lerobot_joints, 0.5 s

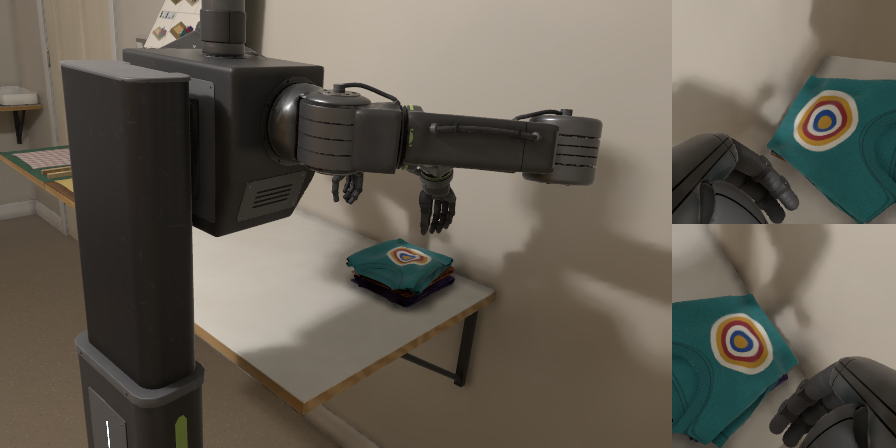R joints 90 49 -102 121 59 -65 62, 468 -130 987, -16 -5 -99, 94 29 -17, 23, tips 12 22 104, 17 57 105, 3 57 105, -10 57 102, -24 58 91. L joints 106 40 -122 117 64 -51 66, 478 104 987, -16 6 -99, -91 37 17, 23, tips 12 -21 104, 18 -57 105, 3 -57 105, -11 -57 102, -24 -59 91. Torso joints 783. Base. Camera -468 -682 1385, 71 61 -35, 67 -74 7
{"right_j1.pos": 89.5, "right_j2.pos": 49.3, "right_j3.pos": -102.1, "right_j4.pos": 120.9, "right_j5.pos": 58.8, "right_j6.pos": -65.1, "right_j7.pos": 62.4, "right_grip.pos": 28, "right_thumb_x.pos": 12.0, "right_thumb_y.pos": 21.6, "right_thumb_z.pos": 104.5, "right_index_x.pos": 17.4, "right_index_y.pos": 57.1, "right_index_z.pos": 105.0, "right_middle_x.pos": 3.3, "right_middle_y.pos": 56.8, "right_middle_z.pos": 105.3, "right_ring_x.pos": -10.4, "right_ring_y.pos": 57.0, "right_ring_z.pos": 102.0, "right_little_x.pos": -23.6, "right_little_y.pos": 58.5, "right_little_z.pos": 91.4, "left_j1.pos": 106.2, "left_j2.pos": 39.7, "left_j3.pos": -121.9, "left_j4.pos": 117.3, "left_j5.pos": 64.2, "left_j6.pos": -51.1, "left_j7.pos": 66.4, "left_grip.pos": 28, "left_thumb_x.pos": 12.5, "left_thumb_y.pos": -21.5, "left_thumb_z.pos": 104.2, "left_index_x.pos": 17.5, "left_index_y.pos": -56.8, "left_index_z.pos": 105.2, "left_middle_x.pos": 3.3, "left_middle_y.pos": -56.8, "left_middle_z.pos": 105.2, "left_ring_x.pos": -10.8, "left_ring_y.pos": -57.0, "left_ring_z.pos": 102.5, "left_little_x.pos": -23.7, "left_little_y.pos": -59.0, "left_little_z.pos": 91.4, "t1.pos": 782.6, "forward.pos": 0.0, "left.pos": 0.0, "turn_left.pos": 0.0}

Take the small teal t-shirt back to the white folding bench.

{"right_j1.pos": 85.4, "right_j2.pos": 42.1, "right_j3.pos": -99.3, "right_j4.pos": 106.1, "right_j5.pos": 57.4, "right_j6.pos": -59.4, "right_j7.pos": 64.8, "right_grip.pos": 28, "right_thumb_x.pos": 11.6, "right_thumb_y.pos": 20.9, "right_thumb_z.pos": 104.5, "right_index_x.pos": 17.6, "right_index_y.pos": 57.6, "right_index_z.pos": 104.7, "right_middle_x.pos": 3.3, "right_middle_y.pos": 56.6, "right_middle_z.pos": 105.2, "right_ring_x.pos": -10.9, "right_ring_y.pos": 56.7, "right_ring_z.pos": 101.9, "right_little_x.pos": -23.5, "right_little_y.pos": 58.5, "right_little_z.pos": 91.4, "left_j1.pos": 99.7, "left_j2.pos": 34.0, "left_j3.pos": -118.2, "left_j4.pos": 103.6, "left_j5.pos": 62.7, "left_j6.pos": -47.8, "left_j7.pos": 72.5, "left_grip.pos": 28, "left_thumb_x.pos": 12.5, "left_thumb_y.pos": -21.2, "left_thumb_z.pos": 104.3, "left_index_x.pos": 17.5, "left_index_y.pos": -56.8, "left_index_z.pos": 105.3, "left_middle_x.pos": 3.3, "left_middle_y.pos": -57.0, "left_middle_z.pos": 105.8, "left_ring_x.pos": -10.7, "left_ring_y.pos": -56.5, "left_ring_z.pos": 102.5, "left_little_x.pos": -23.6, "left_little_y.pos": -59.1, "left_little_z.pos": 91.3, "t1.pos": 782.6, "forward.pos": 0.0, "left.pos": 0.0, "turn_left.pos": 0.0}
